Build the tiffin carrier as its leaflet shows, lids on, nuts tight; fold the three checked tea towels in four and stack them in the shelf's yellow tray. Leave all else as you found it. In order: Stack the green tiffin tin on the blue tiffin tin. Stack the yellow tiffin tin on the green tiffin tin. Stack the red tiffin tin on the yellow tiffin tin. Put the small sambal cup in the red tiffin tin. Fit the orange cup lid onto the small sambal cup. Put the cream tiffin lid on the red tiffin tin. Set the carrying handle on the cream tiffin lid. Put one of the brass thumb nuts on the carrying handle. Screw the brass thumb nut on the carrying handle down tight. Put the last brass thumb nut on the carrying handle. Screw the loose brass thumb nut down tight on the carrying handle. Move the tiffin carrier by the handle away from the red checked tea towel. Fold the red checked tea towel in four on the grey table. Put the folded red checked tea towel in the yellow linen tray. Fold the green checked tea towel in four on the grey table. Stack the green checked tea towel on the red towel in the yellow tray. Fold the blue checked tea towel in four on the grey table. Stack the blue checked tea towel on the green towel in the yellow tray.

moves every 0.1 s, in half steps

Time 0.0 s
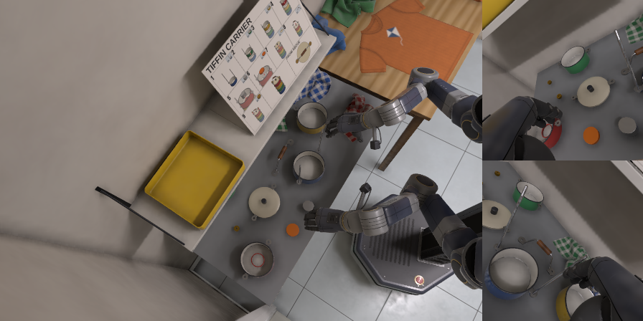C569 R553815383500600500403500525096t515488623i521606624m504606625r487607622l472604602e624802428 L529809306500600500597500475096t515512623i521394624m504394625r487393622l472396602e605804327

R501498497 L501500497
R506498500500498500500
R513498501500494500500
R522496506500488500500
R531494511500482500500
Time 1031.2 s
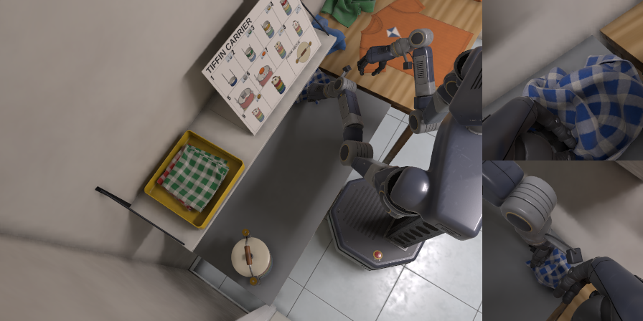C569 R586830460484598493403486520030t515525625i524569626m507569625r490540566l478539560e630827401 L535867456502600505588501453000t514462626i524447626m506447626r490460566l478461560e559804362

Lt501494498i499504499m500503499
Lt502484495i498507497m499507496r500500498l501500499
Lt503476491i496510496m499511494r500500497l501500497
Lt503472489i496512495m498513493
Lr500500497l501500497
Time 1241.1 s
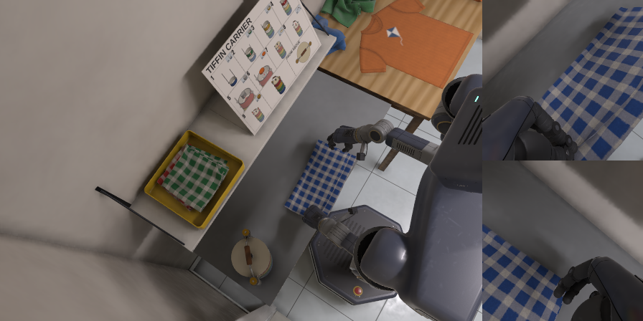C569 R552850387497600494411500545030t515525624i524569626m506569625r490540566l479539560e635780332 L525864319502600502566500425000t514458626i524454624m507451627r490457556l478458551e586776247

hold
hold
L497492502503500501500
L494486506506502498500
L494484506507502500500
L493484504507504500500
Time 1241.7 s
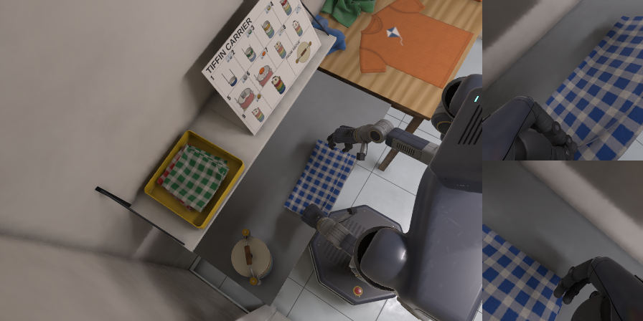C569 R552850387497600494411500545030t515525624i524569626m506569625r490540566l479539560e635780332 L524861320502600506565503424000t514458626i524454624m507451627r490457556l478458551e584776245

L493484504509504499500
L493484507509504499500
L493484507507504500500
L493482507507504500500
L493480507507504500500
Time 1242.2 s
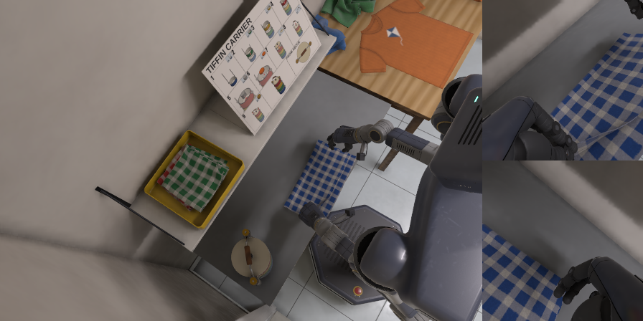C569 R552850387497600494411500545030t515525624i524569626m506569625r490540566l479539560e635780332 L522856322504599514562509422000t514458626i524455624m507451627r490457556l478458551e579777239

L492480510508504497500
L491480508508506497500
L491480508507506500500
L491482508507506500500
L493484507507504500500
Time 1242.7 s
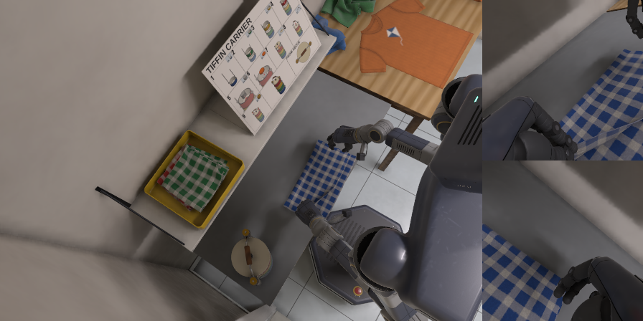C569 R552850387497600494411500545030t515525624i524569626m506569625r490540566l479539560e635780332 L520852325505598520559513420000t514458626i524455624m508451627r490457556l478458551e573777234

L496490505
L501496502500502500500
hold
L500500500500500500500
L499500498
R499500491498500501500
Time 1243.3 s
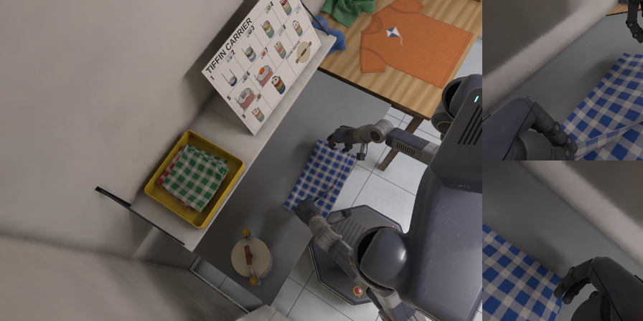C569 R552850387497600494411500545030t515525624i524569626m506569625r490540566l479539560e635780332 L519850326506598521558514420000t514458626i524455624m508451627r490457556l478458551e571778233

R497500481498500504500
R492500467498500508500
R489502454499498510500i500499500m500499500
R486504447499498513500
R486506442497498514500
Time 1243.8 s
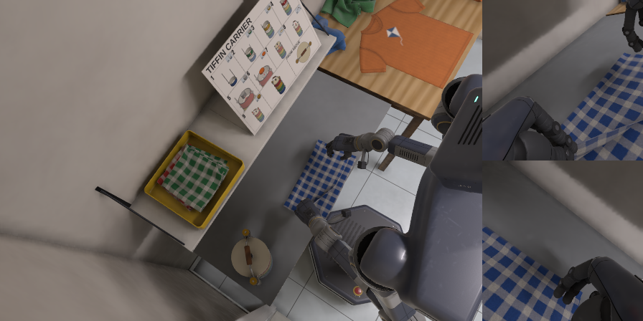C569 R549851377489599492410493544029t515525624i524569626m506569625r490540566l479539560e640778330 L519850326506598521558514420000t514458626i524455624m508451627r490457556l478458551e571778233

R485506441497500514500t500501500
R485504441497500514500
R485504441497498514500
R485504441497498514500i500499500m500499500
R485504441498500516500
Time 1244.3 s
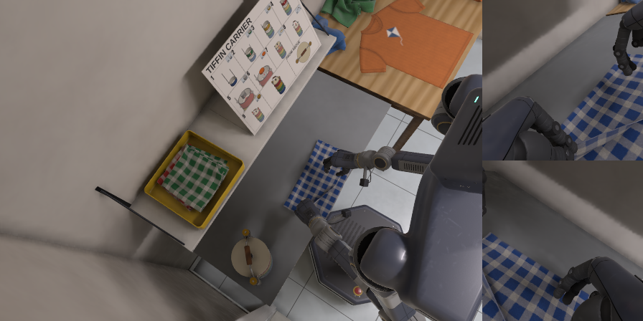C569 R544852360476597490411483543028t515526624i524568626m506568625r490540566l479539560e644774329 L519850326506598521558514420000t514458626i524455624m508451627r490457556l478458551e571778233

R485504441498500516500
R487510444499498513500
R489516450498498511500
R490522463498498508500
R495528482
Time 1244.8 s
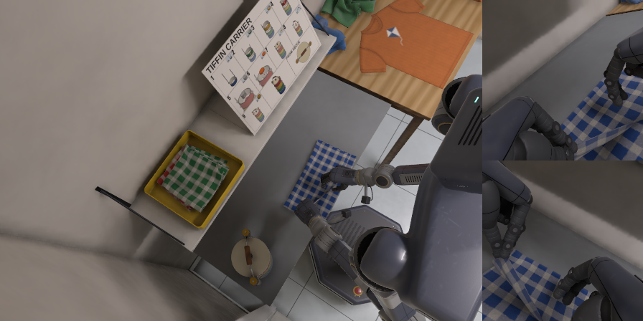C569 R540856347466593489414474543027t515526624i523567626m506567625r490540566l479539560e645775332 L519850326506598521558514420000t514458626i524455624m508451627r490457556l478458551e571778233

R497530495499500503500
R499530498
R500524500
R501518502
R500514500
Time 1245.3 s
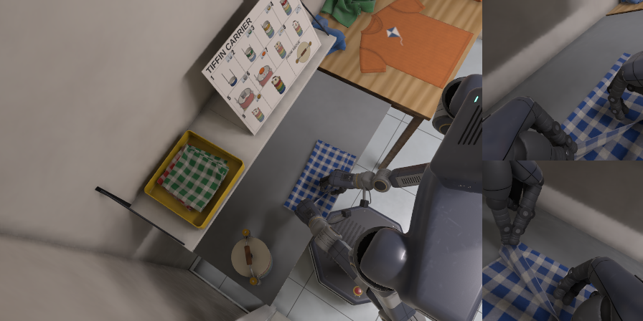C569 R539863346465593488414472543027t515526624i523567626m506567625r490540566l479539560e643778337 L519850326506598521558514420000t514458626i524455624m508451627r490457556l478458551e571778233

R502514499
R502508499
hold
R500500500
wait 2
R498500504
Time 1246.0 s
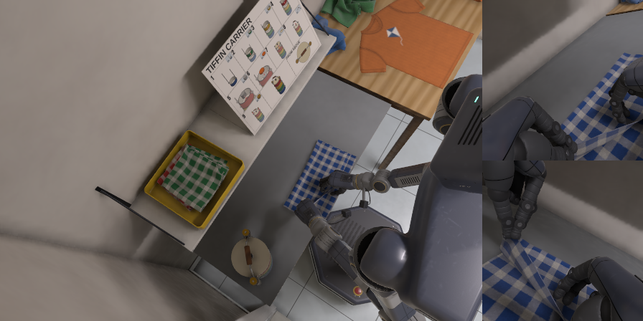C569 R540865346465593488414473543027t515526624i523567626m506567625r490540566l479539560e642778338 L519850326506598521558514420000t514458626i524455624m508451627r490457556l478458551e571778233

R494500509502500499500
R490500514
R489500517502502499500
R495502518503502498500
R499500517
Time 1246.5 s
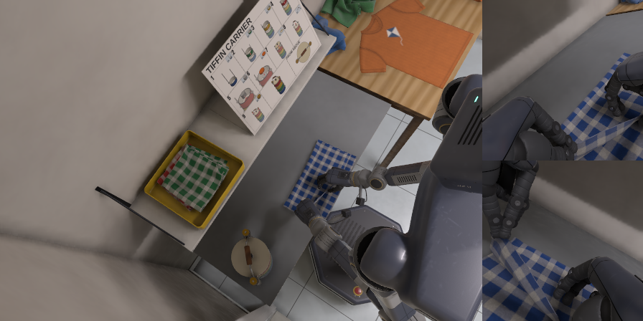C569 R538865349466593490414473543027t515526624i523567626m506567625r490540566l479539560e640779338 L519850326506598521558514420000t514458626i524455624m508451627r490457556l478458551e571778233

R504500517503500498500
R507500517503502498500
R507500517504502499500
R508500516504500499500
R508500516503500498500
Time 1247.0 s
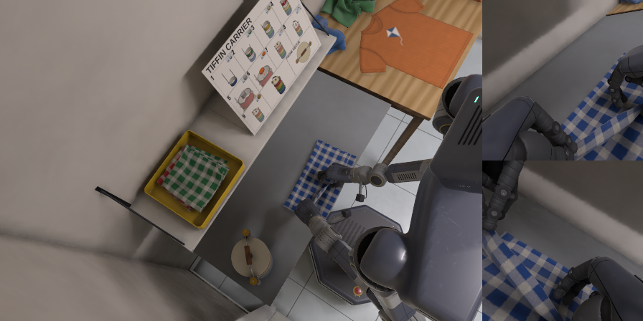C569 R539865355467594494414473543027t515526624i523567626m506567625r490540566l479539560e640779338 L519850326506598521558514420000t514458626i524455624m508451627r490457556l478458551e571778233

R508500516503502498500
R511500517
R511500517502500499500
R510498515502500499500
R510498515
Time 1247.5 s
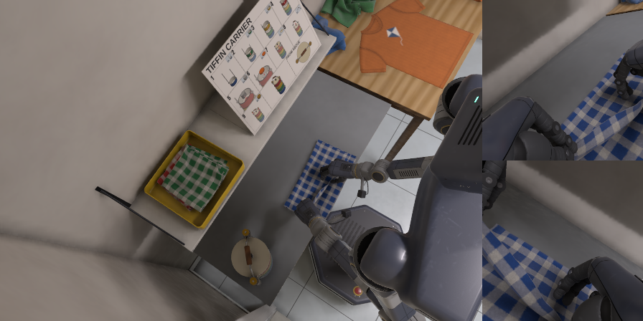C569 R542865359468595496414473543027t515526624i523567626m506567625r490540566l479539560e642779339 L519850326506598521558514420000t514458626i524455624m508451627r490457556l478458551e571778233

R510500515502502499500
R510500515
R511500517504500499500
R511500517
R510500515502500499500
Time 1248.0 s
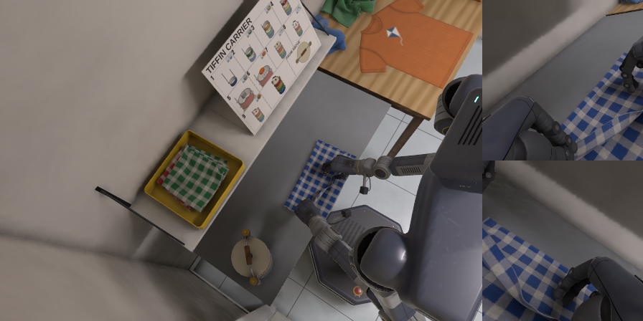C569 R544865363469595498414473543027t515526624i523567626m506567625r490540566l479539560e644778342 L519850326506598521558514420000t514458626i524455624m508451627r490457556l478458551e571778233

R509500513502502499500
R509500511
hold
hold
hold
hold
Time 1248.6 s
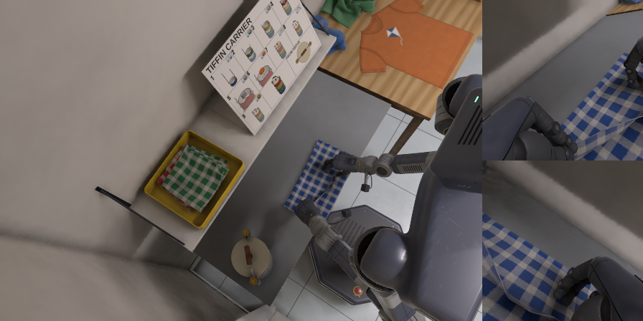C569 R546865366469595499414473543027t515526624i523567626m506567625r490540566l479539560e645778343 L519850326506598521558514420000t514458626i524455624m508451627r490457556l478458551e571778233

R504500507
R507500514502500499500
R509500518
R508498516502500499500
R508498516
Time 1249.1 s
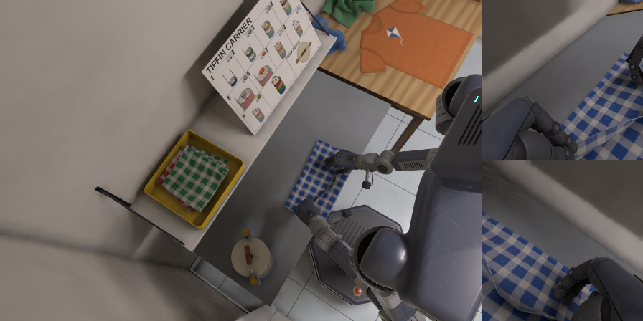C569 R548865369470595500414473543027t515526624i523567626m506567625r490540566l479539560e646777345 L519850326506598521558514420000t514458626i524455624m508451627r490457556l478458551e571778233

R510500515502500499500
R511500517
R509500518502502499500
R509500518
R511500517503500501500
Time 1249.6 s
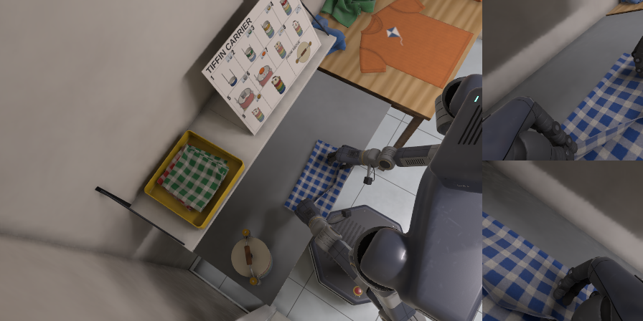C569 R550865374471596501414473543027t515526624i523567626m506567625r490540566l479539560e647777348 L519850326506598521558514420000t514458626i524455624m508451627r490457556l478458551e571778233

R511500517503500501500
R511500517502500499500
R508498516502500499500
R508498516502502499500
R510500515502502499500
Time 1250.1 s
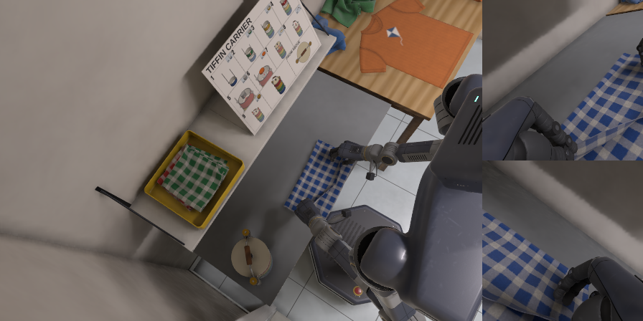C569 R553865379472596503414473543027t515526624i523567626m506567625r490540566l479539560e649776351 L519850326506598521558514420000t514458626i524455624m508451627r490457556l478458551e571778233

R511500517
R509500518502500499500
R511500517503500498500
R510500515
R509498513
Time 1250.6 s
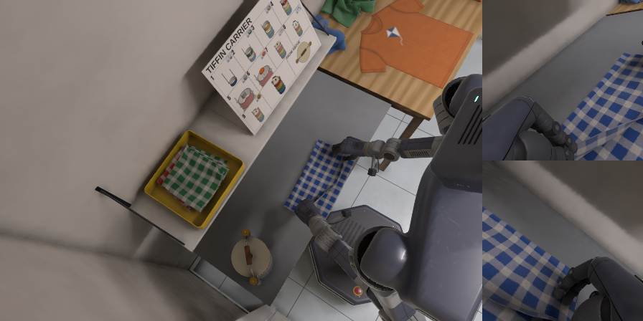C569 R556865384473596505414473543027t515526624i523567626m506567625r490540566l479539560e650775354 L519850326506598521558514420000t514458626i524455624m508451627r490457556l478458551e571778233

R505498508
hold
hold
Rt500504500i500495500m500496500
R501500497t500505500i500494500m500495500
R501502497i500494500m500495500
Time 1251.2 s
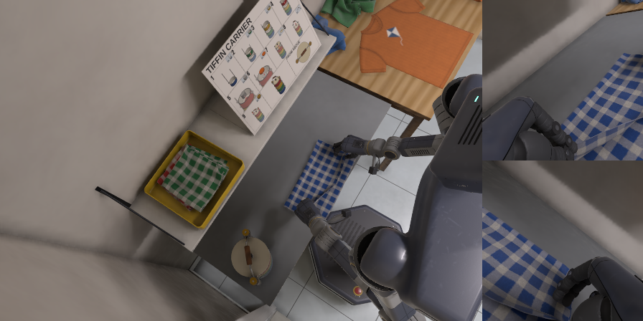C569 R557865385473596505414473543021t515528624i524564626m506564625r490540566l479539560e651774355 L519850326506598521558514420000t514458626i524455624m508451627r490457556l478458551e571778233

R502502499t500504500i500494500m500495500
Rt500504500i500494500m500495500
Rt500504500i500494500m500495500
Rt500504500i500493499m500495500
Rt500504500i500493499m500495500
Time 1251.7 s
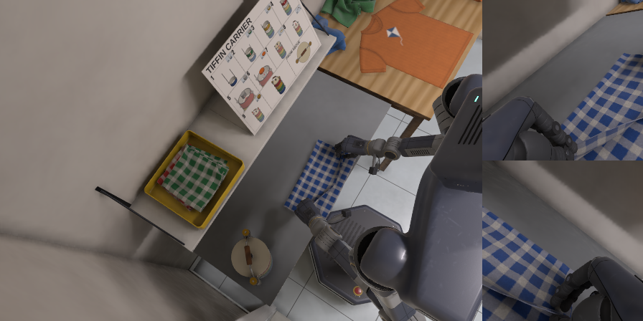C569 R557865385473596505414473543007t515534624i524555626m506557625r490540566l479539560e651774356 L519850326506598521558514420000t514458626i524455624m508451627r490457556l478458551e571778233

Rt500504500i500494500m500495500
Rt500505500i500496500m500495500
Rt500505500i500496499m500495500
Rt500505500m500495500
Rt500507500m500495500
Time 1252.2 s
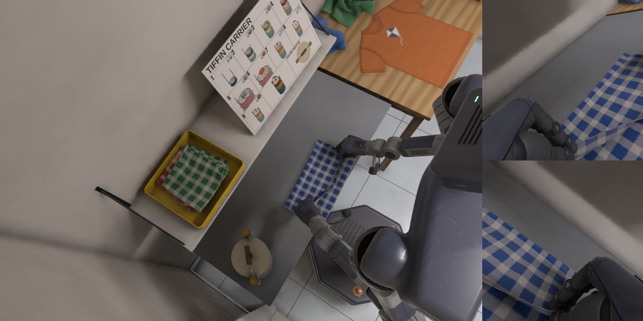C569 R557865385473596505414473543000t515538625i524549625m507551626r490540566l479539560e651774356 L519850326506598521558514420000t514458626i524455624m508451627r490457556l478458551e571778233

Ri499499500m500497499
Rt501510497i498497499m499494497l500500499
Rt501517494i497492498m498490495r500500497l500500498
Rt502521491i497490496m498488493l501500497
Rt502521492m499489494r500500497
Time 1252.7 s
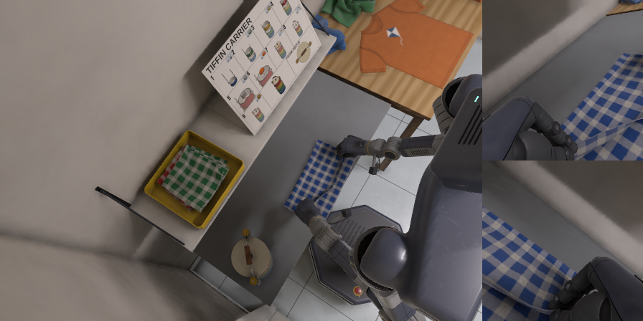C569 R557865385473596505414473543000t515539626i524548625m506550627r491540564l479539558e651774356 L519850326506598521558514420000t514458626i524455624m508451627r490457556l478458551e571778233

R502500499r500500497l501501497
R502502499
R502502496r500500497l500500498
Rr500500497l500500498
R502500499l500500498
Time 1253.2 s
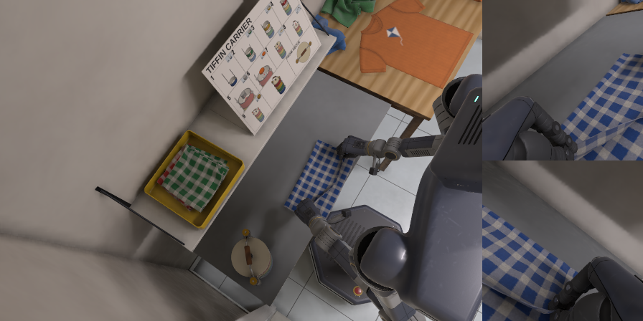C569 R557866384473596505414473543000t515539625i524547625m508550627r491540560l479539554e651774355 L519850326506598521558514420000t514458626i524455624m508451627r490457556l478458551e571778233

R502502499r499501498l500501498
Rr499501498l500501498
hold
R502500499r500501499l500501499
Rr500502499l500501499
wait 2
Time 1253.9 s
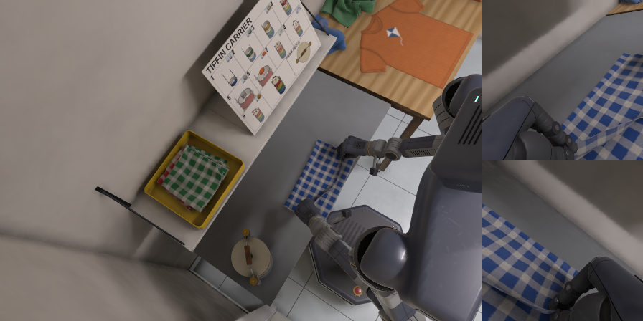C569 R557866384473596505414473543000t515539625i524547625m508550626r490542556l478541551e651774356 L519850326506598521558514420000t514458626i524455624m508451627r490457556l478458551e571778233

R497488502500498500500r500501499 L494496502
R492474505501496497500 L488490503501500502500
R488464508499494496500 L484488505
R487458509498494497500 L484490505501500502500
R487456509498492497500 L483488507
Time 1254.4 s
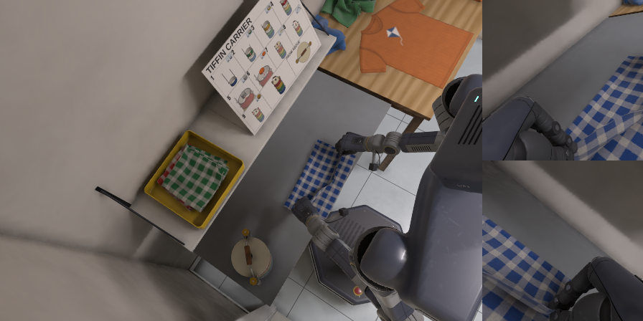C569 R555859386475597503411476539000t515539625i524547625m508550627r490543556l478541551e653773357 L516848327505597522558515420000t514458626i524455624m507451627r490457556l478458551e570778234

R485456510499492496500 L479486509499500503500
R485456510499492496500 L477482513
R482458512498494497500 L474480515
R477462515499494498500 L471478517501500502500
R473466518499494498500e489504524 L471476517
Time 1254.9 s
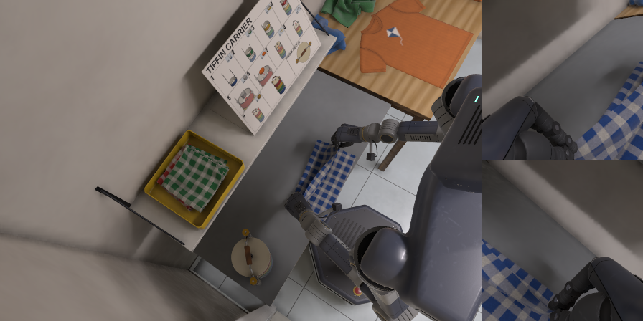C569 R550848389478598500408479533000t515539625i524547625m508550627r490543556l478541551e654771363 L509843331503598522557516420000t514458626i524455624m507451627r490457556l478458551e568781238

R472468519499494498500e487506523 L469476518
R470470520499494498500 L469476518
R470470520 L470474520499500503500
R470470520500496500500 L470474520
R470470520499494498500 L469478518
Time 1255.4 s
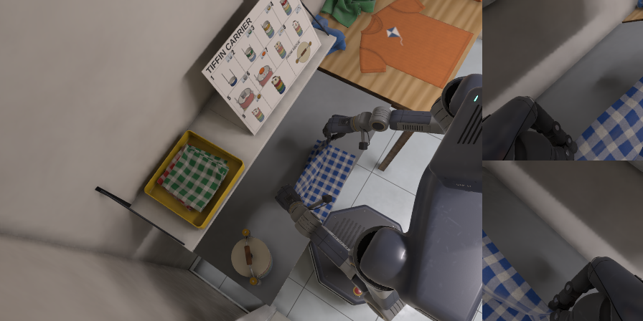C569 R542839395479598498406481529000t515539625i524547625m508550627r490543556l478541551e649773370 L501837337502598522557517420000t514458626i524455624m507451627r490457556l478458551e563785245

R470472520499494498500 L469482518501498502500
R469476518498496501500 L470484520
R469480518500496500500 L472486519501500502500
R470484520500496500500 L471490517
R470488520 L471494517501500502500
